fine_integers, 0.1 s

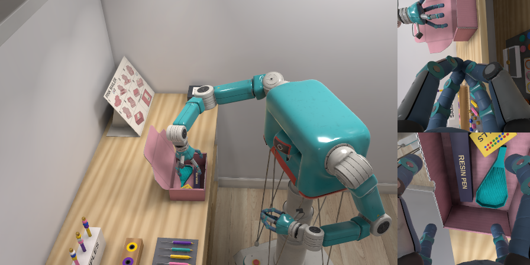R 469 -188 976, -22 -4 -97, 38 -92 -5, 112, tips 0 -63 123, 63 0 123, 0 63 123, -63 0 123. L 268 163 963, 49 -85 -19, -72 -27 -64, 0, tips 0 6 123, 9 0 124, 0 -5 123, -9 0 123. Base. Camera 733 1023 2196, -19 -74 -64, -96 29 -5
46933,-18771,97575,-30551,-6186,3592,11210,0,-6281,12319,6262,0,12324,0,6269,12334,-6270,0,12341,26819,16317,96267,14550,-17477,18489,0,0,555,12302,889,0,12441,0,-528,12327,-912,0,12329,0,0,0

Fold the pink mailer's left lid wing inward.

46903,-17125,97580,-30481,-6710,3600,11232,0,-6218,12295,6169,0,12287,0,6305,12326,-6288,0,12340,26767,16186,96289,14562,-17478,18489,0,0,56,12080,285,0,12140,0,92,11991,-376,0,12021,681,136,-343
